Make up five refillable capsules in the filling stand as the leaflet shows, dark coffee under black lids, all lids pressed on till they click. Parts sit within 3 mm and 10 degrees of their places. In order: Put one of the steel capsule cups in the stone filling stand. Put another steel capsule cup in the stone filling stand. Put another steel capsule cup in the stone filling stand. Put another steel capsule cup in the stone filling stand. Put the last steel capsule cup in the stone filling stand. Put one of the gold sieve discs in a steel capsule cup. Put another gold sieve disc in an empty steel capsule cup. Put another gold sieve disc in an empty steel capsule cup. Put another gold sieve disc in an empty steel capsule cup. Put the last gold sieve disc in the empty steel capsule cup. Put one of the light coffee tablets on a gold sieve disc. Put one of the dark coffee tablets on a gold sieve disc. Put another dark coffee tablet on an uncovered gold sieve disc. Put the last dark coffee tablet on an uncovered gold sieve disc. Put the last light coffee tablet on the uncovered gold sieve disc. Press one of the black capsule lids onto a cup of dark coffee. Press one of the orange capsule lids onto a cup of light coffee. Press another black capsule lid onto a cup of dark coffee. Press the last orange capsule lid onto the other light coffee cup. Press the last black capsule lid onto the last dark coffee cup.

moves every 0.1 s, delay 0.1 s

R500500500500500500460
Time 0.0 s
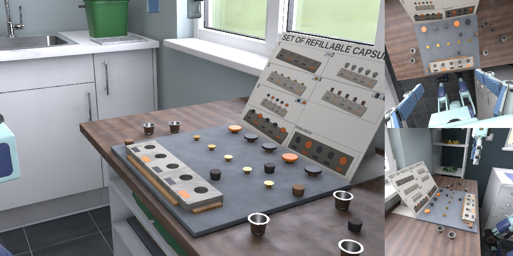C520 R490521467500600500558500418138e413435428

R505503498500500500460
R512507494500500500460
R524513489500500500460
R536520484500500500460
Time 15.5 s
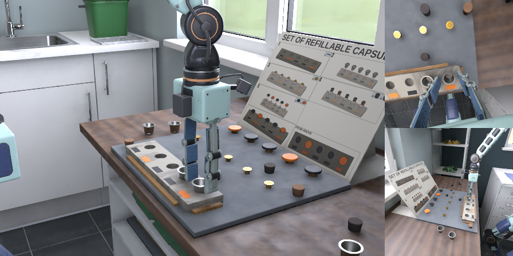C520 R504592434500600500557500418051e451451427

R513482490500500500503
R526480480500500500503
R534487473
R537495470e518513482
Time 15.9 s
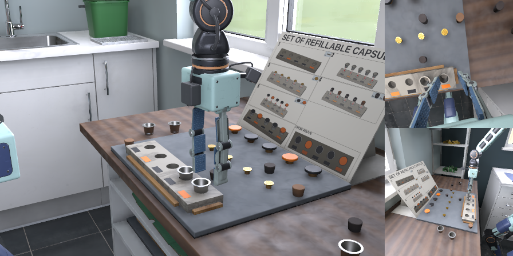C520 R509585430500600500557500418054e450449425

R539500469e521517482
R540500468
R539500469
R539500469
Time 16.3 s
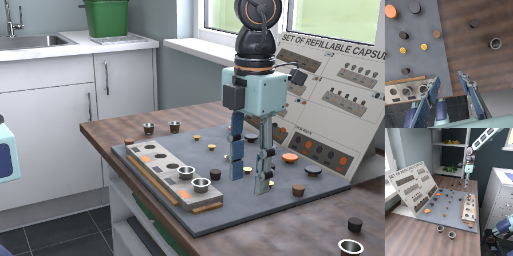C520 R526584417499600500557500418054e459457418

R539500470
R539500469
R538501469
R538503470
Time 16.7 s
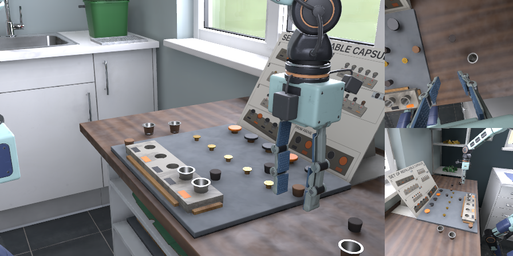C520 R543584403499600500557501418054e469467412

R535511473
R530518478
R518519486
R508516494
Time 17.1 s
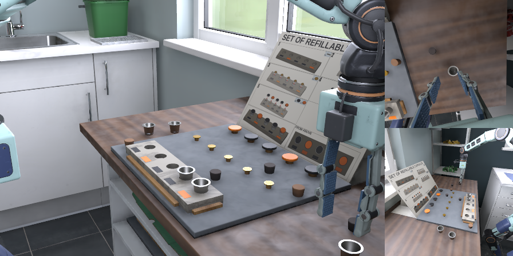C520 R558588392499600500557501418054e479484406

R503509499
hold
hold
hold
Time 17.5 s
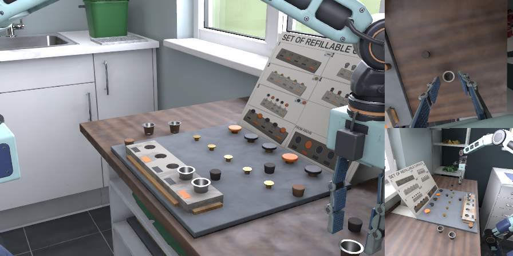C520 R561593390500600500557500418054e481488405

hold
R499509500
R499516500
R499513500
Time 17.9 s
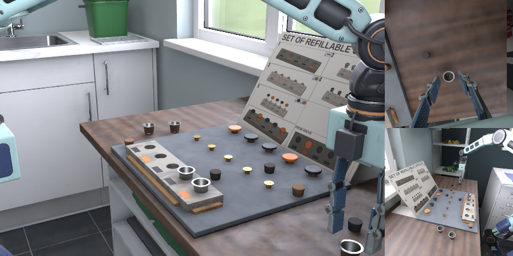C520 R560594390500600500557500418054e481488405

R500505500
hold
hold
R500500500500500500476
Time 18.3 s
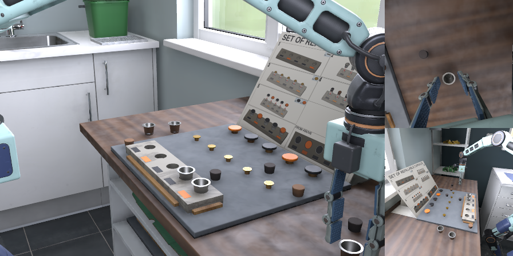C520 R560597390500600500557500418054e481490405

hold
hold
hold
hold
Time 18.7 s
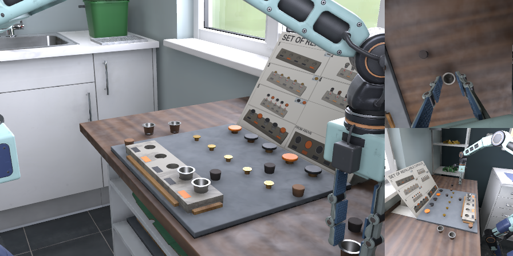C520 R560597390500600500557500418036e481490405

hold
R500500500500500500492
hold
hold
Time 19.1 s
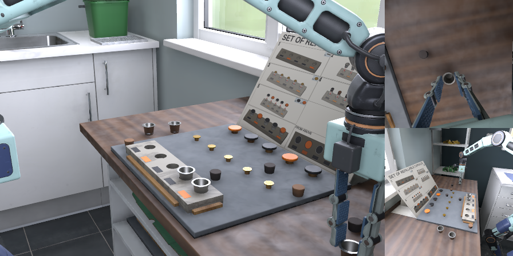C520 R560597390500600500557500418036e481490405

hold
hold
R500494500
R499486501
R495471505
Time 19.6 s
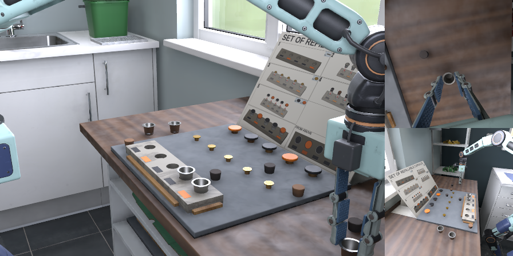C520 R560595390500600500557500418035e481490405

R489460512
R478465523
R468478533
R463491538
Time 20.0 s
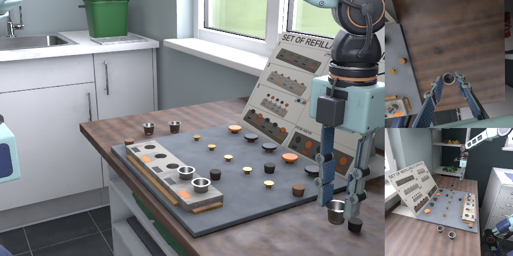C520 R553582397501600500557499418035e475476408

R461497540
R461500540
R462500539
R463500539
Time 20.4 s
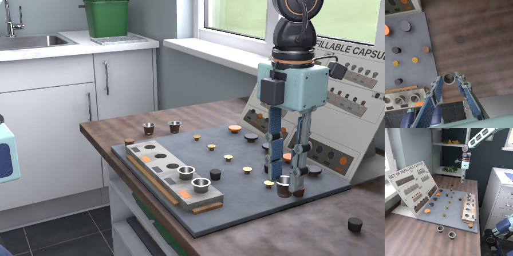C520 R536580414501600499557499418035e464461416

R462500539
R461500540
R462500540
R462500540
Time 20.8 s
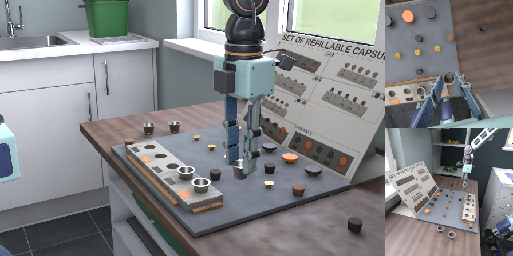C520 R519580432501600500557499418035e454452424

R462500539
R462500539
R463500539
R464502538
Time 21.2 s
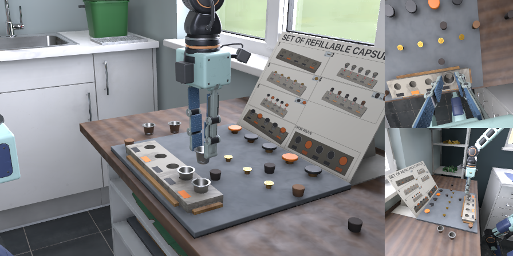C520 R503580449501600499557499418035e444447431

R466505535
R476508525
R487509514
R495506505
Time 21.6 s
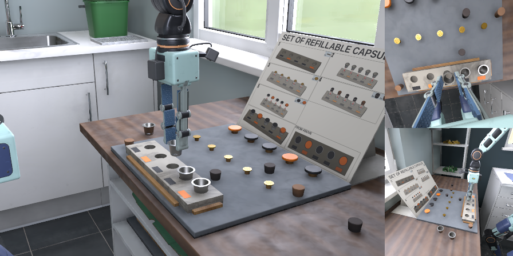C520 R490582461500600499557499418035e438444437

hold
hold
hold
R499506500
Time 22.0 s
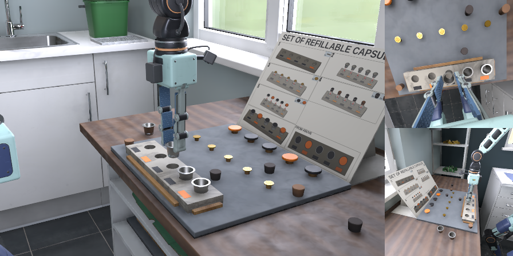C520 R489583462500600500557500418035e439445437

R498511499
R499513499
R500511499
R500510500
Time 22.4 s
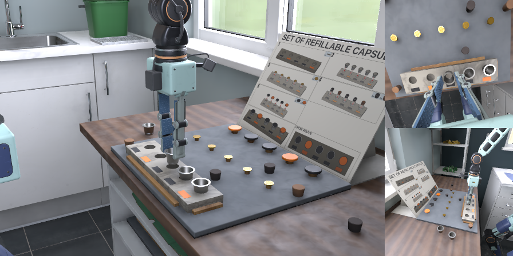C520 R489588462500600500557500418035e441446438

R500509500
R500507500
R500505500
R500503500
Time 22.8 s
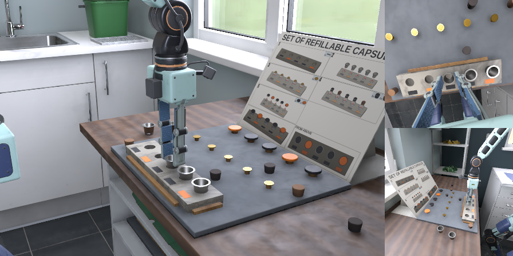C520 R489591462500600500557500418035e444448440

R500501500500500500515
hold
hold
hold
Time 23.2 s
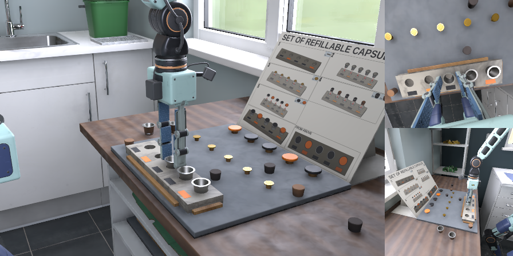C520 R489592462500600500557500418048e445448440

hold
hold
R500495500
R499489502
R499482516500500500503
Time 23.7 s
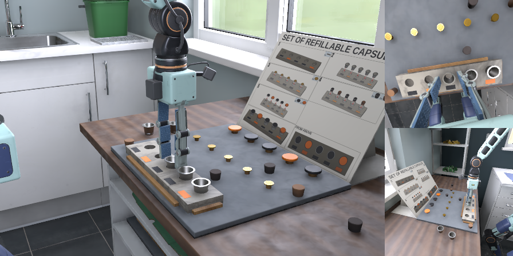C520 R489591462500600500557500418051e444448440

R499479532
R499485544
R498495548
R498500550
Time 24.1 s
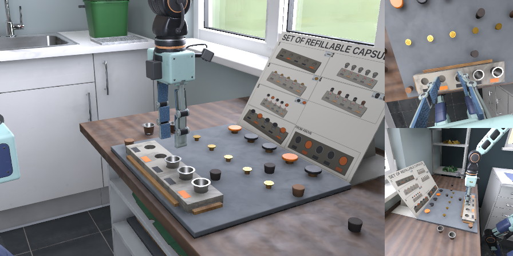C520 R488583474500600500557500418054e440446443

R499500551
R499500550
R498500551
R498500551
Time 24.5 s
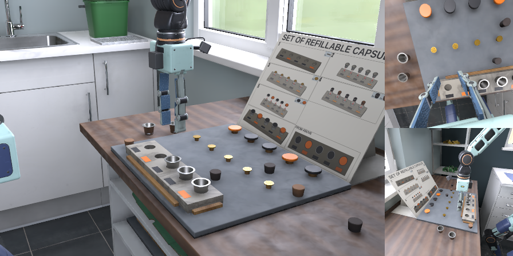C520 R488583496500600499557499418054e441451454

R498500551
R499500551
R499502550
R499510545
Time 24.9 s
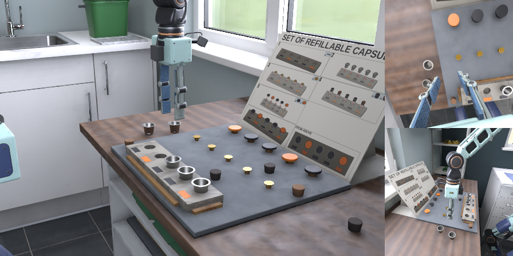C520 R486583518500600499557499418054e443458465

R499518539
R499519524
R500516510
R500509502
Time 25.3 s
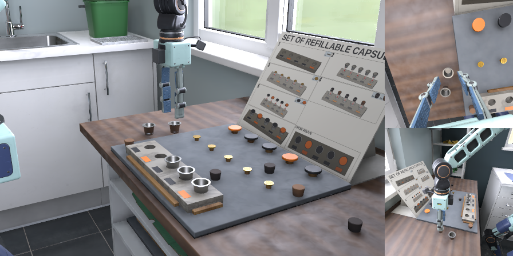C520 R486590534500600499557499418054e445468476

hold
hold
hold
R503504500
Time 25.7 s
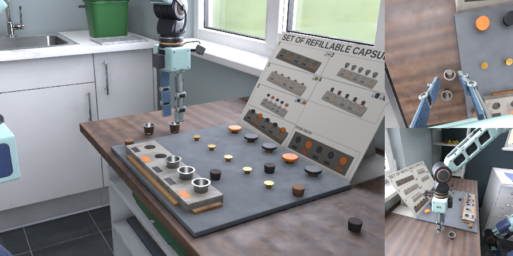C520 R486592535500600500557500418054e445469477

R504509499
R503511499
R501509500
R500506500
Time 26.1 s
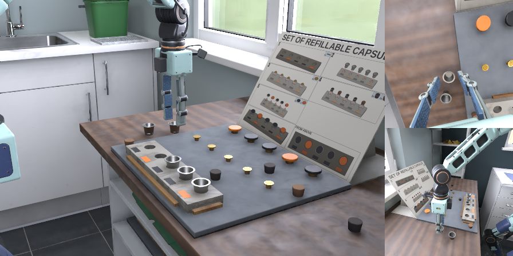C520 R487595535500600500557500418054e447471477

R500503500
hold
hold
R500500500500500500476
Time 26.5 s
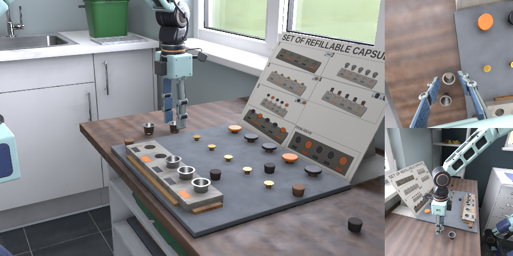C520 R487597535500600500557500418054e447472478

hold
hold
hold
hold
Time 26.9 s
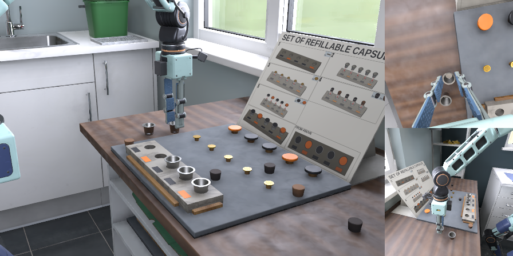C520 R487597535500600500557500418036e447472478

hold
R500501500500500500492
hold
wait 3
R500495500
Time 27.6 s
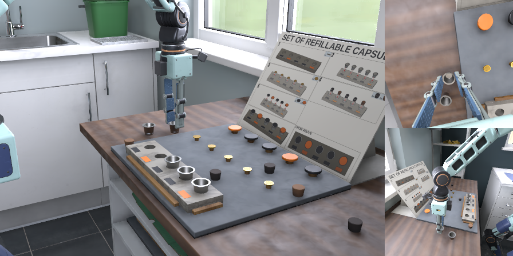C520 R487597535500600500557500418036e447472478

R500488499
R498474496
R497464490
R494466477
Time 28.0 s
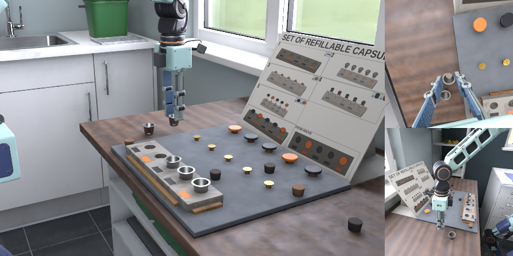C520 R486589533500600500557500418036e445468476

R490475463
R488487455
R487496453
R487503453
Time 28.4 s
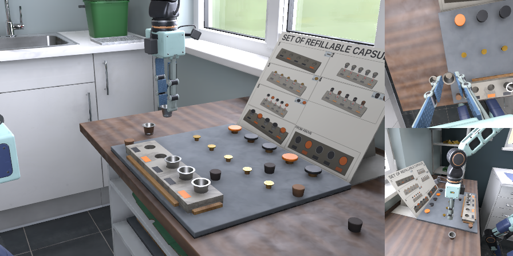C520 R482580517501600500557500418036e440455464

R487505452
R487505454
R488506458
R491506468
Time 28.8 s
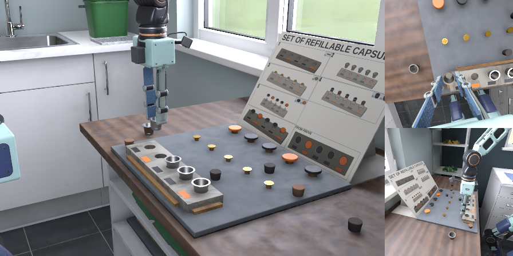C520 R477582497500600500557500418036e435448454

R495504481
R498502491
hold
hold
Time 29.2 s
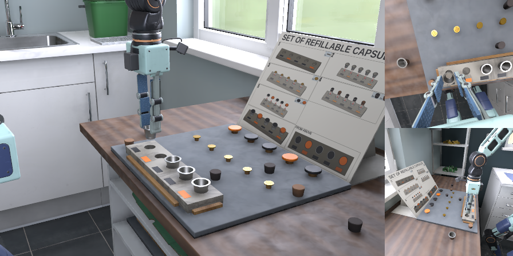C520 R475583489500600500557500418036e434446449

hold
R499506500
R498512499
R498513500
R499511500
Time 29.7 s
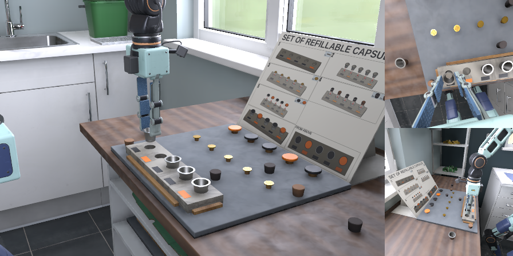C520 R474586489500600500557500418036e435447451

R500509500
R500509500
R500508500
R500505500
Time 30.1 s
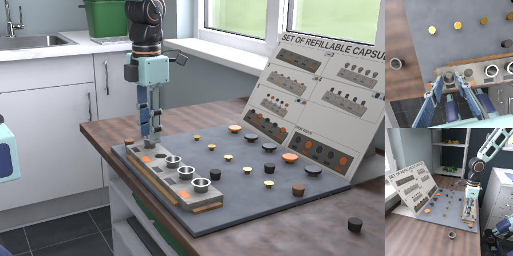C520 R474590489500600500557500418036e437449453

R500503500
R500501500500500500515
hold
hold
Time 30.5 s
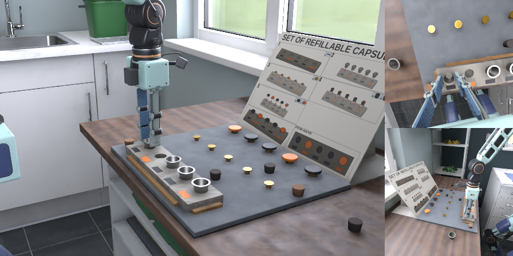C520 R474592489500600500557500418037e438449453

hold
hold
hold
R500495500
R500488503
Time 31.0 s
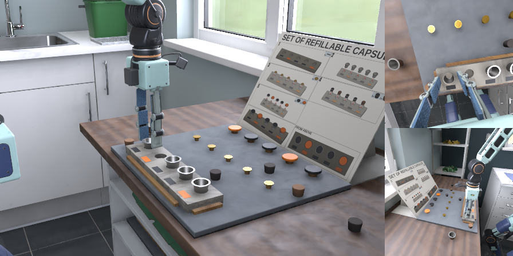C520 R474592489500600500557500418051e438449453

R498482518501500500503
R496480535501500500503
R494486546500500500503
R494495551
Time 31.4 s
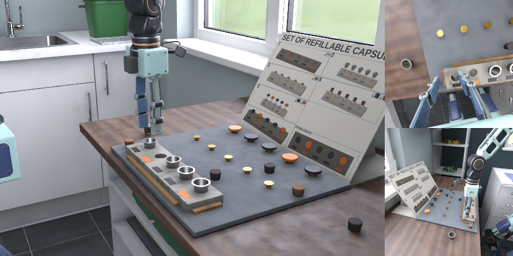C520 R473585497500600501557501418054e435448454

R494500553
R494503551500500500500
R495510547
R496517541
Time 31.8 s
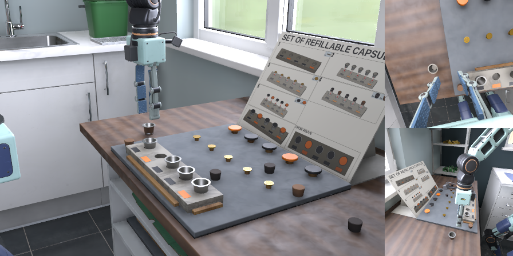C520 R470584519500600499557500418054e435454465

R497519525
R499517511
R501509502
R500503500
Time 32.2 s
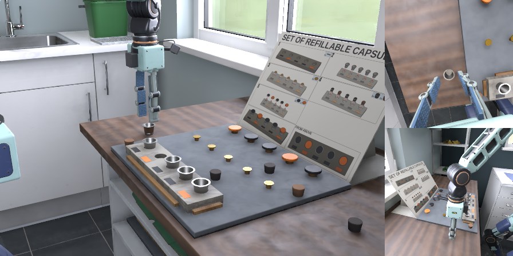C520 R469591531500600499557499418054e437462475

hold
hold
R501508499
R501515499
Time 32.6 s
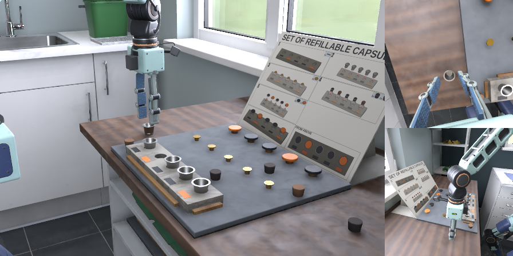C520 R469592531500600500557500418054e437462475

R501512499
R500504500
R500501500
hold
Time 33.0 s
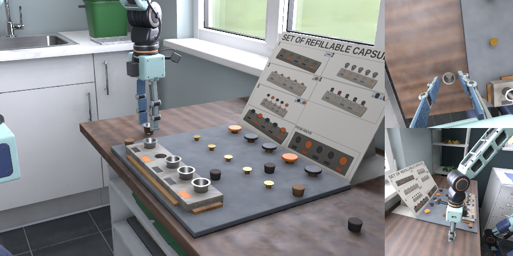C520 R469597531500600500557500418054e438464477

R500500500500500500476
hold
R500500500
hold
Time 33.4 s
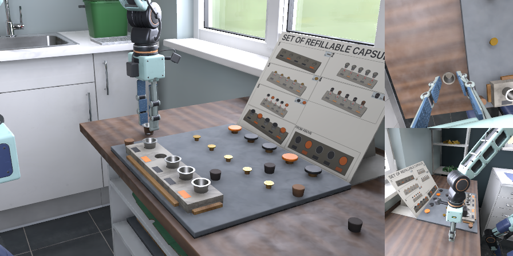C520 R469597531500600500557500418042e438464477

hold
hold
R500500500500500500493
R500500500500500500504
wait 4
R500495500
R500488499
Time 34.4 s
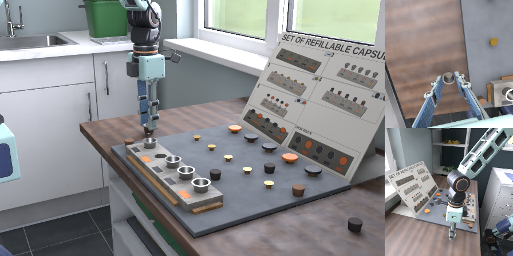C520 R469597531500600500557500418035e438464477

R501474496
R502464490
R505465476
R508476463
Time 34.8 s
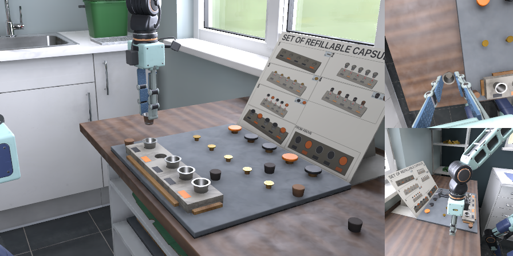C520 R469586529500600500557500418035e435458471

R510488456
R511496452
R511499452
R511500452
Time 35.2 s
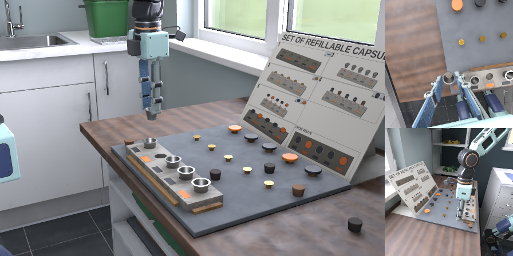C520 R474580511500600501557500418035e434450459

R511500451
R511501452
R511503454
R509505458
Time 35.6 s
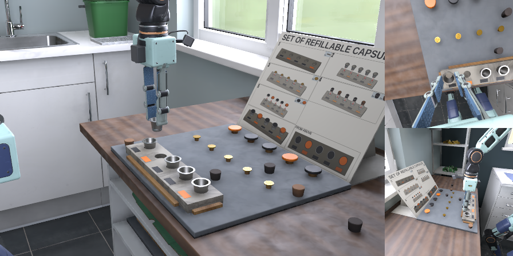C520 R479580490500600501558501418035e434445448

R507507470
R504508483
R502506493
hold
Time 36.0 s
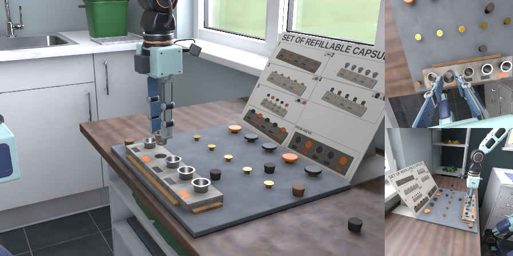C520 R482582476500600501558501418035e435445444

hold
hold
R498506499
R497512499
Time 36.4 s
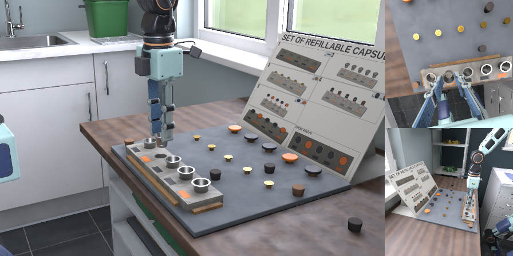C520 R482583476500600500557500418035e436445444

R498513499
R499511500e509504501
R499510500
R500509499
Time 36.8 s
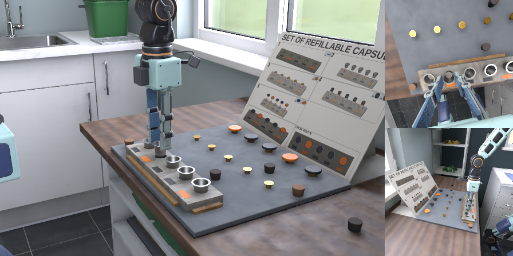C520 R481589475500600500557500418035e439447445

R500507500
R500505500
R500503500
R500501500500500500516
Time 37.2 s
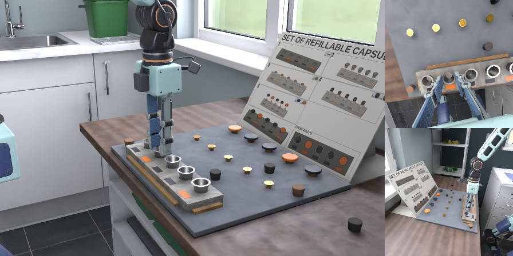C520 R481591475500600500557500418035e441448446

hold
hold
hold
hold
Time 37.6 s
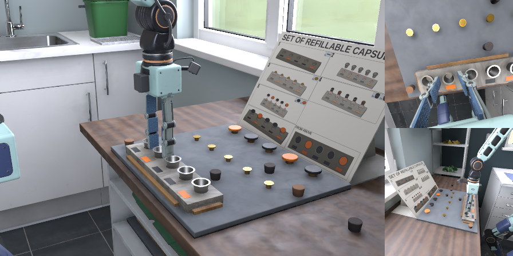C520 R481592475500600500557500418051e441448446

hold
R500494500
R501488503500500500485
R509482516
R518481531
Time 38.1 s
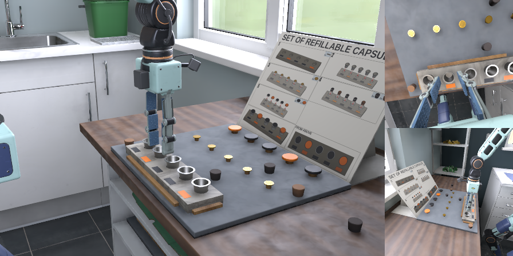C520 R482589476500600500557500418051e440447445

R524487541
R526495545
R527500546
R527503545
